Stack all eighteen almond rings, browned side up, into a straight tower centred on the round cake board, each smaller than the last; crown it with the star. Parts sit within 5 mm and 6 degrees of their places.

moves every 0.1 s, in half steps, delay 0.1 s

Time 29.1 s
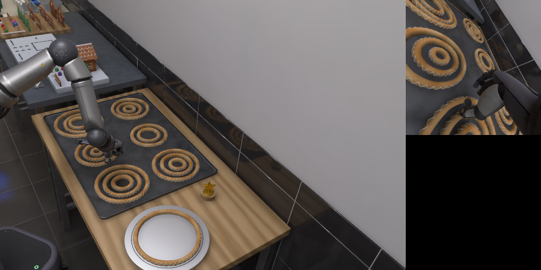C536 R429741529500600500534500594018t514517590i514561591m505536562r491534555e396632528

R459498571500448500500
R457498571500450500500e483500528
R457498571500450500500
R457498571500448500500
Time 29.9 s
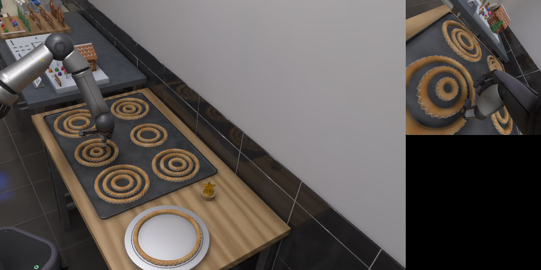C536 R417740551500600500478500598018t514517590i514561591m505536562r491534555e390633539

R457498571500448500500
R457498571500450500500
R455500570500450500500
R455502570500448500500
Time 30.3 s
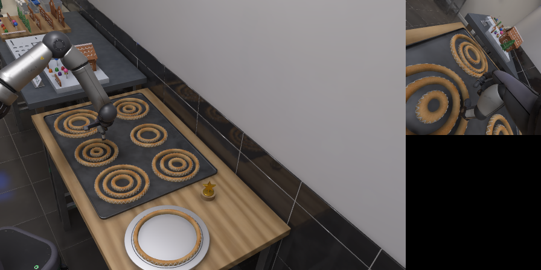C536 R410740562500600500451500587018t514517590i514561591m505536562r491534555e385634546

R458506569500448500500
R460516565500450500500
R465528559500454500500
R471536544500466500500
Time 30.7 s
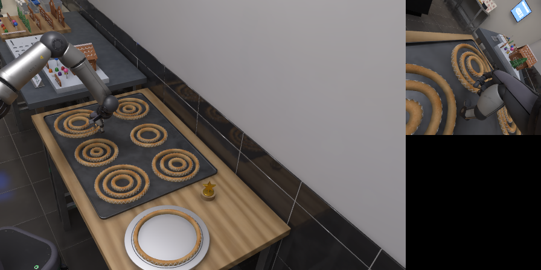C536 R404741573500600500429500570018t514517590i514561591m505536562r491534555e380638552

R481538527
R490526513
hold
R497504501
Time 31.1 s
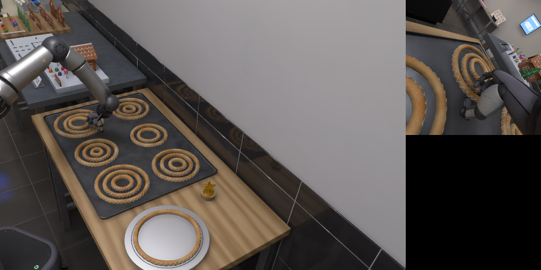C536 R400747579500600499419500559018t514517590i514561591m505536562r491534555e379644556

hold
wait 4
R497498497
hold
hold
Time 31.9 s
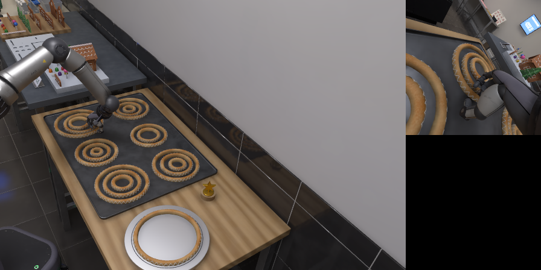C536 R400748579500600500419500559018t514517590i514561591m505536562r491534555e379645556

hold
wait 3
R499512502
R500522504502500501500
R498522505
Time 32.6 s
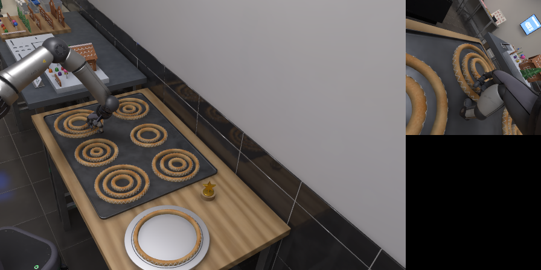C536 R400748579500600500419500559018t514517590i514561591m505536562r491534555e379645556

R492514507
R476506515
R463502525i499501501e483492508
R463498523
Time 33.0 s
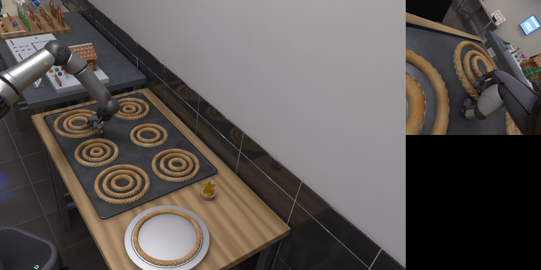C536 R400751580499600501419499559018t514517590i514560591m505536562r491534555e380647557

R478494514i499502501
R507494494i499503501
R530496478
R530510476i500501500
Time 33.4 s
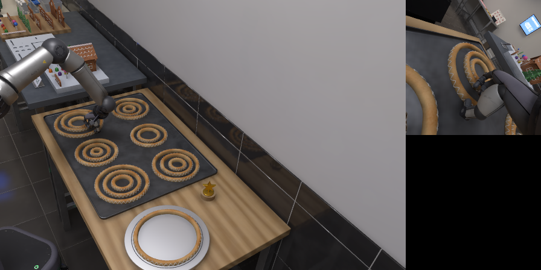C536 R396751583499600500419499559019t514517590i514561592m505536562r491534555e378646557

R518524484i500499500
R505524494
hold
hold
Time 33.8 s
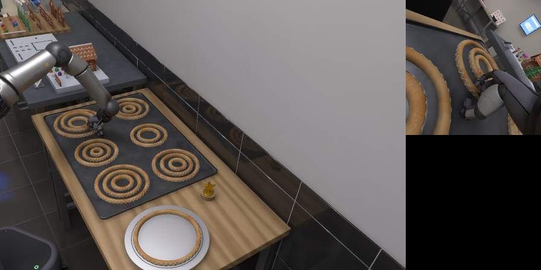C536 R400753580499600500419499559019t514517590i514562592m505536562r491534555e381649557

hold
hold
Rt500505500
hold
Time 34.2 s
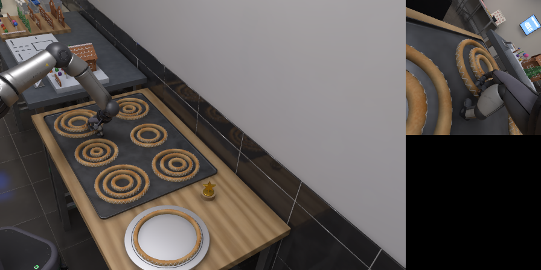C536 R400754580499600501419499559019t514517590i514562591m505536562r491534555e381649557

hold
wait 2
Rt500499500
Rt500501499i501495499m500500499
Rt501507497i502490497m500500498r500500498
